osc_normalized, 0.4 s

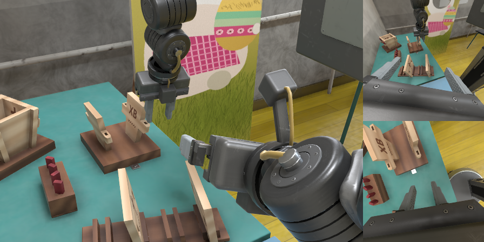R 413 -293 175, 0 -30 -95, -100 6 -2, 38. L 481 128 339, -19 -91 -38, -92 30 -25, 110. Base. Camera 718 487 617, -37 -79 -48, -90 43 0

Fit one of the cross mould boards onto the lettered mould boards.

[0.021, 0.575, -0.010, 0.012, 0.123, -0.116, 0.31, 0.000, 0.000, 0.000, 0.000, 0.000, 0.000, -1.00, 0.000, 0.000, 0.000]
